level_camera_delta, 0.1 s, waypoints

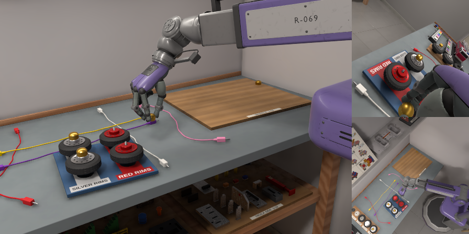R -78 341 872, 0 100 1, -78 0 -62, 17, tips 14 30 122, 24 61 123, 6 63 122, -8 29 64, -17 31 56. Base. Camera 447, -1 37 93, 100 3 0

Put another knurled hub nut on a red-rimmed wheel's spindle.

R481500471499488500484t502512496i499493498m500496498r500500499l501499502 B500500500
